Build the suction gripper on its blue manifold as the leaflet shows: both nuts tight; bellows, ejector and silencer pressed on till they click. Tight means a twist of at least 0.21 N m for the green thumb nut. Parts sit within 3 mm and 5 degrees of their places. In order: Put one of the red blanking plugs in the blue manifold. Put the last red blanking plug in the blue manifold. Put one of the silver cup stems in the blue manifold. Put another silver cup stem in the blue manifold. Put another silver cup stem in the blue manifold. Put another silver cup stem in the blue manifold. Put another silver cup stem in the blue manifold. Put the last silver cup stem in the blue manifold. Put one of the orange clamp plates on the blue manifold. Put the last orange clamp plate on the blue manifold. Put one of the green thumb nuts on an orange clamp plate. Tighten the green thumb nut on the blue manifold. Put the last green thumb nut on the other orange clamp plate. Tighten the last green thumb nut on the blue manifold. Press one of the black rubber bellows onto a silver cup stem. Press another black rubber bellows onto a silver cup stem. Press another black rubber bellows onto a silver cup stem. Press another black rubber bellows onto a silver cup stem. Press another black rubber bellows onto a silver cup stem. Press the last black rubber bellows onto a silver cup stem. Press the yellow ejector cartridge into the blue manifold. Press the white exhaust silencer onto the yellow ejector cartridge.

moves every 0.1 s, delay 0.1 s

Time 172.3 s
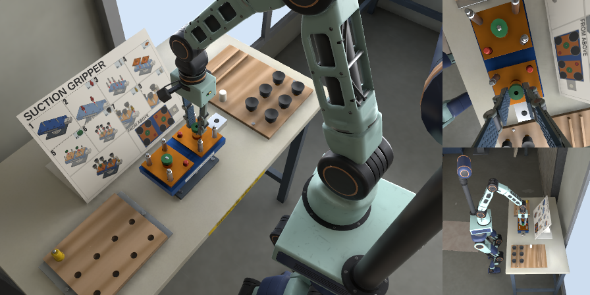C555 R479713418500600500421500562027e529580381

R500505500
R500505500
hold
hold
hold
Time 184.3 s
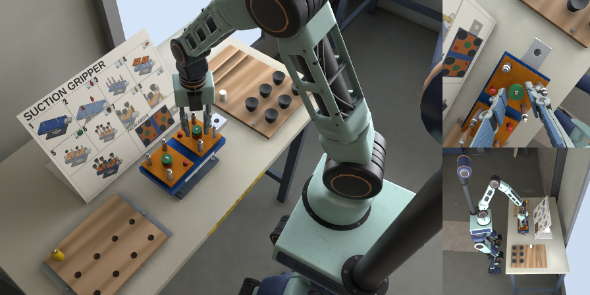C555 R479716418500600500597500525038e519582371

R500500500500446500500
R500500500500446500500
R500500500500446500500
R500499500500446500500
R500499500500445500500
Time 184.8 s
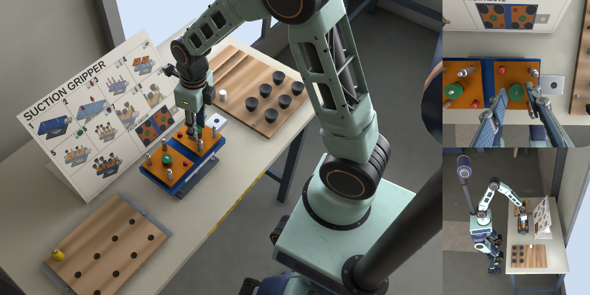C555 R479716418500600500519500598038e524581378

R500500500500445500500
R500500500500445500500
R500500501500446500500
R500500500500446500500
R500501500500446500500
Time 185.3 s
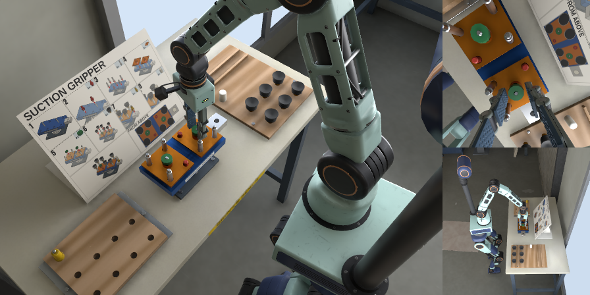C555 R479716418500600500425500567038e529581384

R500500500500446500500
R500500500500446500500
R500500500500446500500e506501507
R501500500500446500500
R500500500500449500500
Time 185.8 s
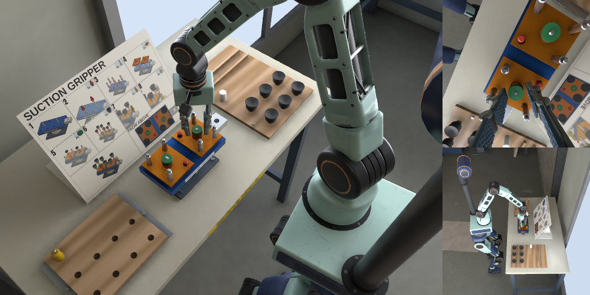C555 R479716418500600500404500471038e533582389

R500500500500468500500
hold
R500500500500499500500
hold
R500500500500501500462
R500500500500504500500
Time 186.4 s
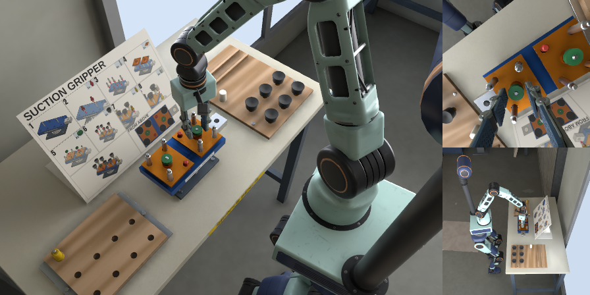C555 R479716418500600500416500445038e534582390

R500500500500510500500
R500500500500528500500
R500500500500546500500
R500500500500554500500
R500500500500555500500
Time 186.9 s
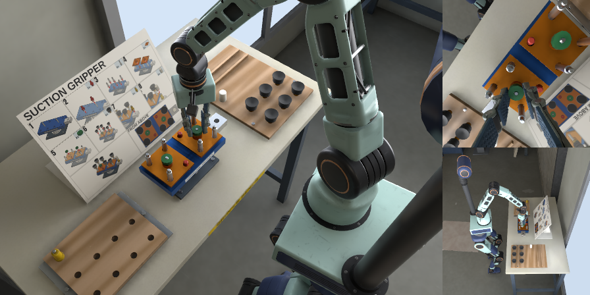C555 R479716418500600500400500493028e531582387

R500500500500554500500
R500500500500554500500
R500500500500555500500
R500500500500555500500
R500500500500554500500
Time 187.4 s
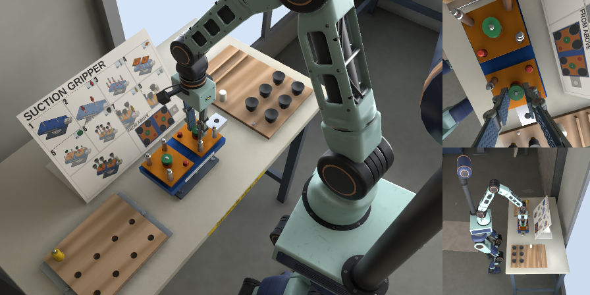C555 R479716418500600500443501582028e527581382

R500500500500554500500
R500500500500555500500
R500500500500554500500
R500500500500555500500
R500500500500555500500e490501487
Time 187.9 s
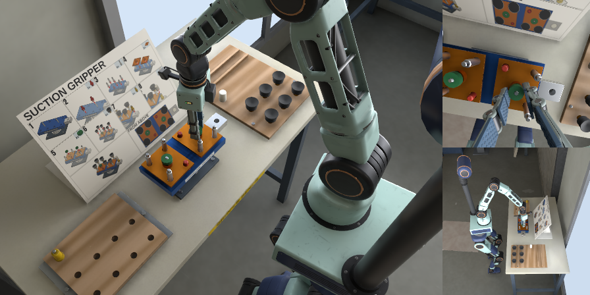C555 R479716418500600500540500592028e523581377

R500500500500554500500
R500500500500554500500
R500500500500555500500
R500500500500554500500
R500500499500555500500
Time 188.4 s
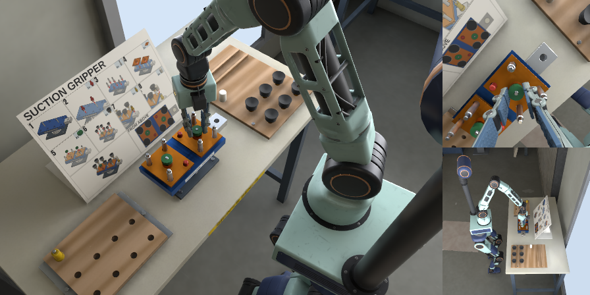C555 R479716418500600500599500512028e518582370

R500500499499554500500
R500500499499554500500
R500500499499554499500
R500500499499554499500
R500500499499555499500
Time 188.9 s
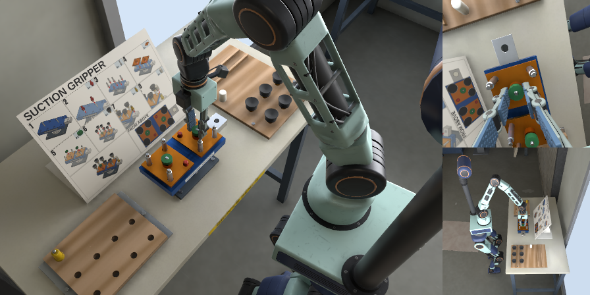C555 R479716419499600500562500422028e513584364

R500500499499555499500e484509484
R500500499499554499500
R500501499499554499500
R500501499499550499500
R500500499499531500500
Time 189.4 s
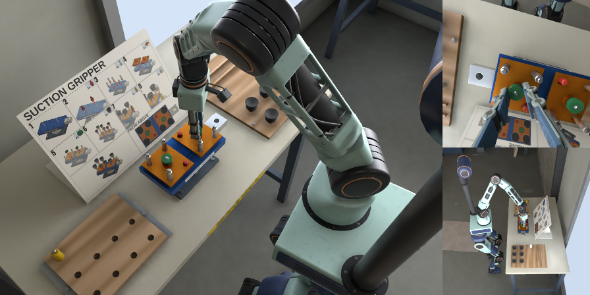C555 R479716419500600500465500406028e505589356

R500500499499511500500
hold
hold
R500500499500495500514
R500500499500488500509
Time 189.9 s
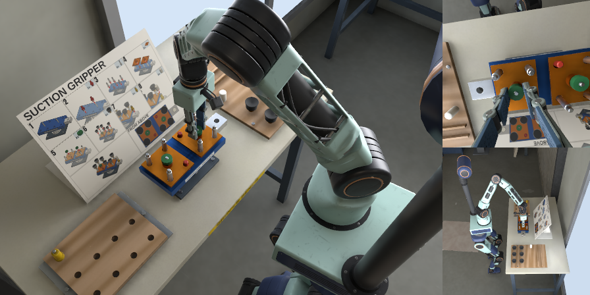C555 R479716419500600500449500414028e505590355

R500500499499471500500
R500500501500454500500
R500500502500446501500
R500500500500446501500
R500500500500445500500
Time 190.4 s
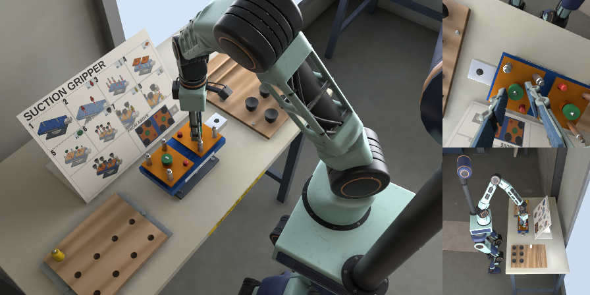C555 R479716418500600500518500402037e511586362

R500499500500446500500
R500499500500446500500
R500500500500445501500
R500500500500445501500
R500500501500446500500
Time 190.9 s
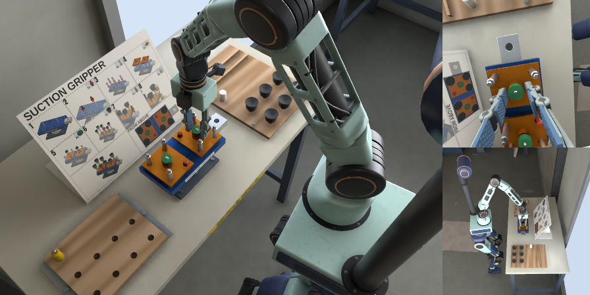C555 R479716418500600500594500465037e517583369

R500500500500446500500
R500499500500446500500
R500499500500446500500
R500500500500445500500
R500500500500445500500
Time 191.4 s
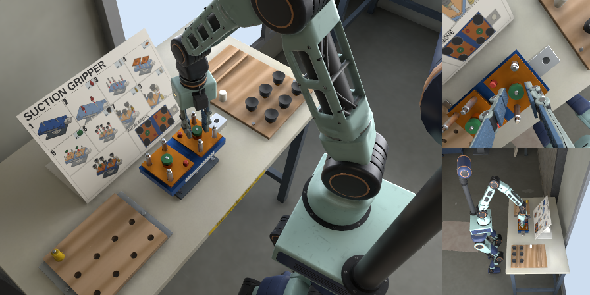C555 R479716418500600500579500562037e522582375

R500500500500446500500
R500500500500447500500
R500500501500446500500
R500500501500446500500
R500500500500446500500
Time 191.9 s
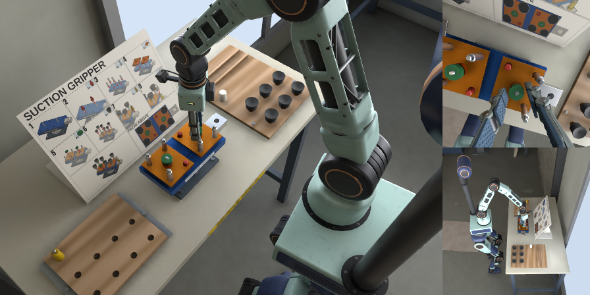C555 R479716418500600500488500599037e526581380

R500500500500446500500
R500500500500446500500
R500500500500446500500
R501500500500446500500
R501500500500446500500
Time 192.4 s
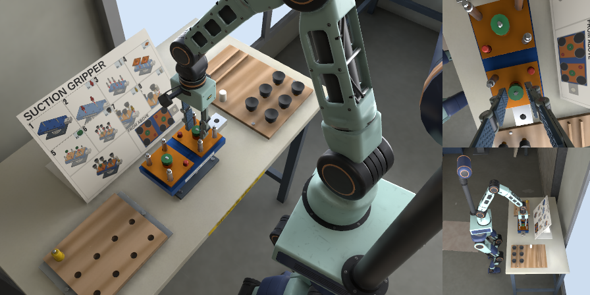C555 R479716418500600500409500540037e531582386

R500500500500446500500
R500500500500446500500
R500500500500450500500e505501508
R500500500500469500500
R500500500500489500500
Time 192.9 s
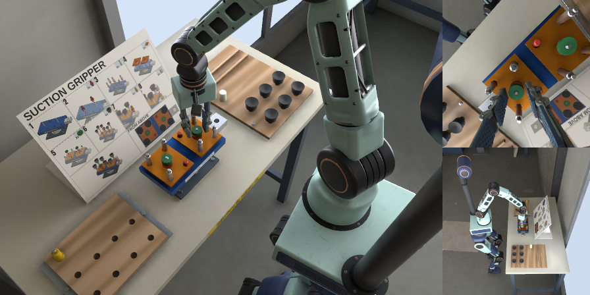C555 R479716418500600500414500449037e534582390

hold
hold
R500500500500505500462
R500500500500511500500
R499500500500528500500
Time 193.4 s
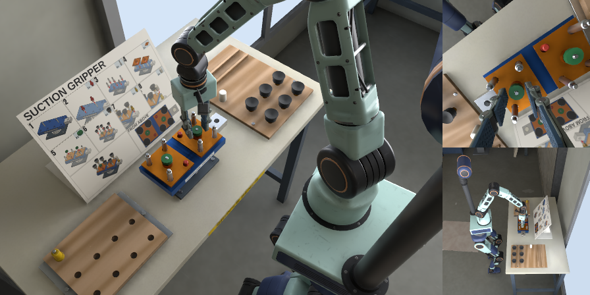C555 R479716418500600500414500449035e534582390

R499500500500545500500
R500500500500553500500
R500500500500555500500
R500500500500554500500
R500500500500555500500
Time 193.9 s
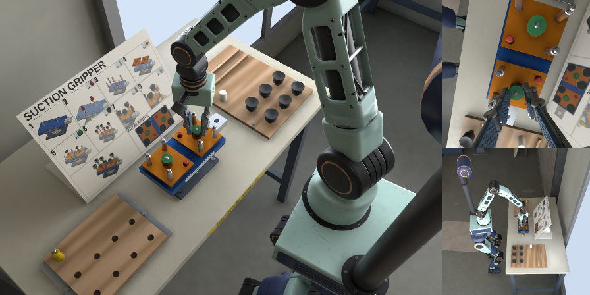C555 R479716418500600500406500533027e530581385

R500500500500554500500
R500500500500555500500
R500500500500555500500
R500500500500555500500
R500500500500554500500
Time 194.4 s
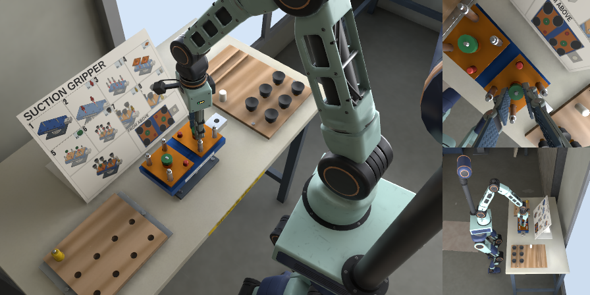C555 R479716418500600500481500598027e525581380

R500500500500554500500
R500500500500554500500
R500500500500554500500
R500500500500554500500e490502487
R500500500500554500500
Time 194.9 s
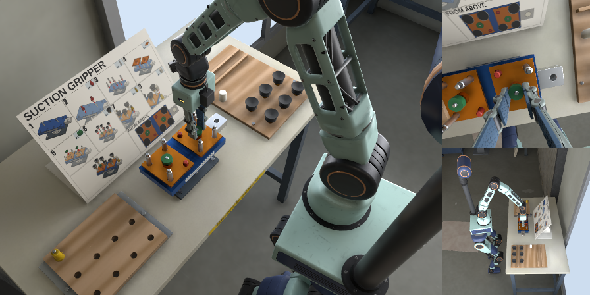C555 R479716418500600500573500568027e521582374

R500500500500555500500
R500500500500555500500
R500500500500555500500
R500500500500554500500
R500500500500555500500
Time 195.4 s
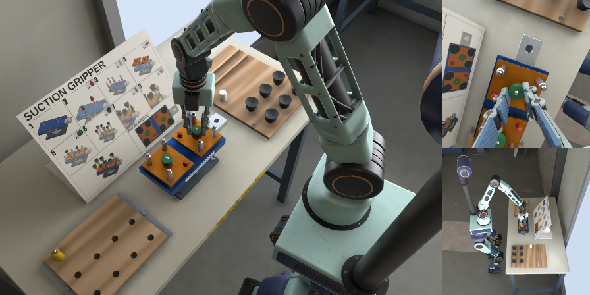C555 R479716418500600500596500472027e516583368

R500500499499554500500
R500500499499554500500
R500500499500555500500
R500500499500555499500
R500500499499554499500e484509484
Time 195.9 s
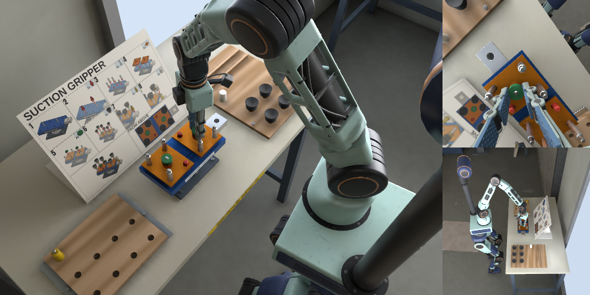C555 R479716418500600500525500403027e510586361

R500500499499554499500
R500500499499550499500
R500500499499531500500
hold
hold
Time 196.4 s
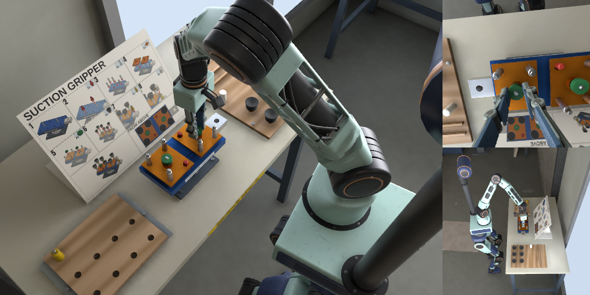C555 R479716419500600501449501414027e505589355

R500500499499500500500
hold
hold
R500500499499495500514
R500500499499489500511
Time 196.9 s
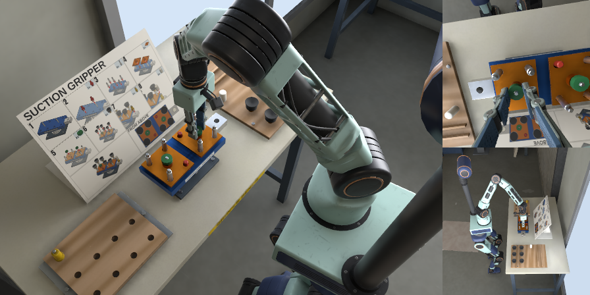C555 R479716419500600501449501414027e505589355

R500500499499473500500
R500500501500457500500
R501500501500449500500
R500500500500448501500
R500500500500449501500
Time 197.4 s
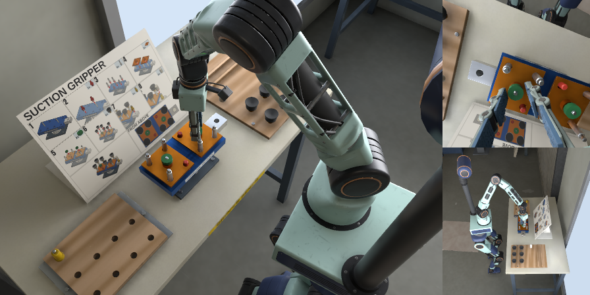C555 R479716418500600500514500401038e510586362

R500499501500449500500
R500499500500448500500
R500500500500449500500
R500500500500450500500
R499500500500449500500
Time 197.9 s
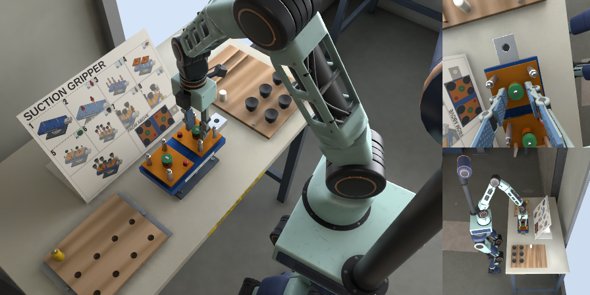C555 R479716418500600500589500455038e516583368

R500500500500449500500
R500499500500449501500
R500499500500449501500
R500500500500449500500
R500500500500449500500
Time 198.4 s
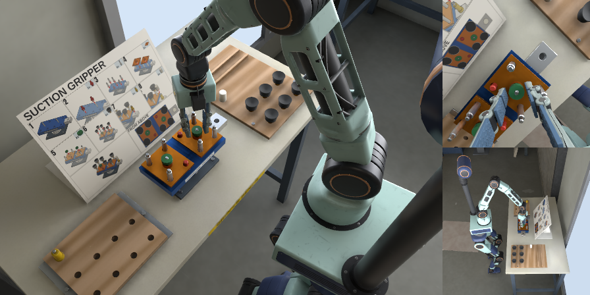C555 R479716418500600500588500548038e521582374

R500500501500449500500
R501500500500449500500
R500500500500449500500
R500500500500449500500
R500500500500449500500
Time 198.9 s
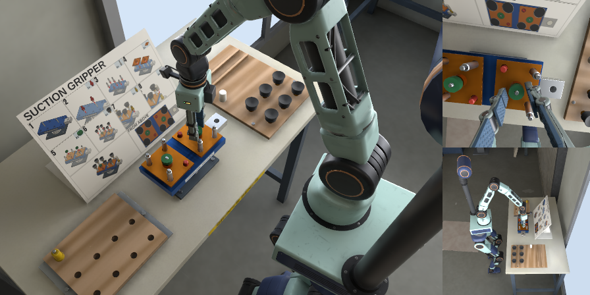C555 R479716418500600500510500600038e525581379

R500500500500449500500
R500500500500449500500
R500500500500448500500
R500500500500449500500
R500500500500449500500
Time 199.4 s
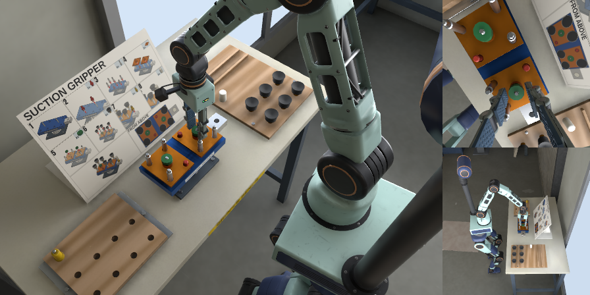C555 R479716418500600500423500564038e529581384

R500500500500450500500
R500500500500449500500
R500500500500452500500e506500506
R500500500500470500500
R500500500500490500500
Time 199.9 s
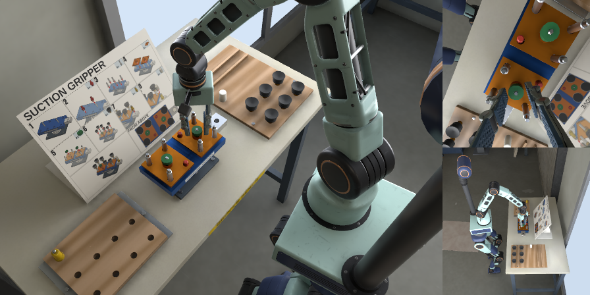C555 R479716418500600500402500479038e532582388

hold
hold
R500500500500504501462
R500500500500511501500
R500500500500527500500
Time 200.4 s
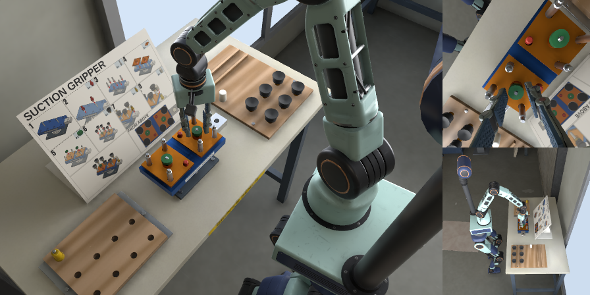C555 R479716418500600500403500477037e532582388

R500500500500543500500
R500500500500550500500
R500500500500551500500
R500500500500551500500
R500500500500551500500
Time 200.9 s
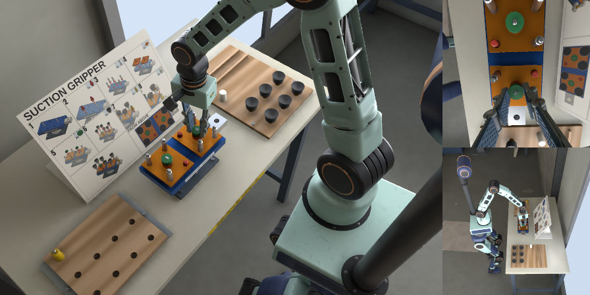C555 R479716418500600500419500558027e529581383

R499500500500551500500
R499500500500552500500
R499500500499552500500
R499500500500551500500
R500500500500551500500
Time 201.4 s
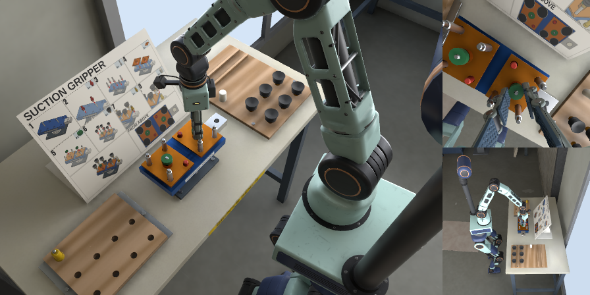C555 R479716418500600500503500600027e525581379

R500500500500551500500
R500500500500552500500
R500500500500551500500e491501488
R500500500500551500500
R500500500500551500500
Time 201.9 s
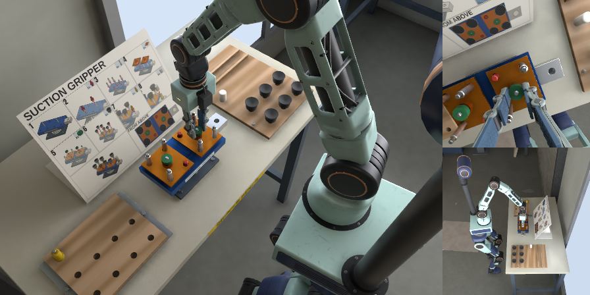C555 R479716418500600500584500555027e520582373

R500500500500551500500
R500500499500551500500
R500500499500552500500
R500500499500549500500
R500500499500538500500
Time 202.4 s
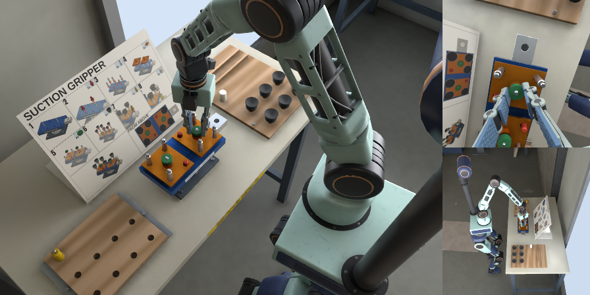C555 R479716418500600500593500463027e516583368

R500500499500525500500
R500500500500489500500
hold
hold
hold
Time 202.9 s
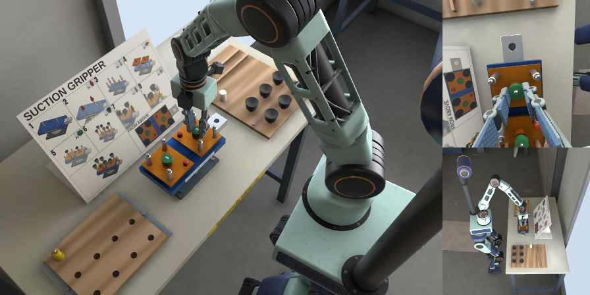C555 R479716418500600500588500452027e516583368

hold
R500500500500504500500
R500500500500509500500
R500500500500512500500
R500500500500512500500
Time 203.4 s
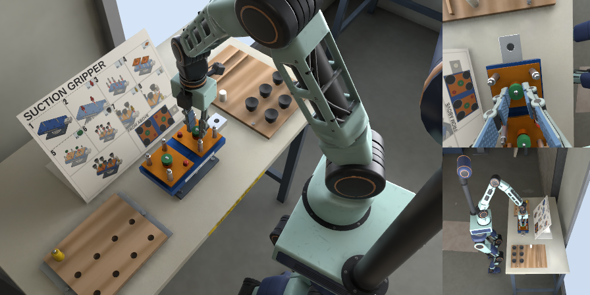C555 R479716418500600500583500444027e515584367

R500500500500499500500
hold
hold
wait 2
R500500500500499500515
R500500500500499500511
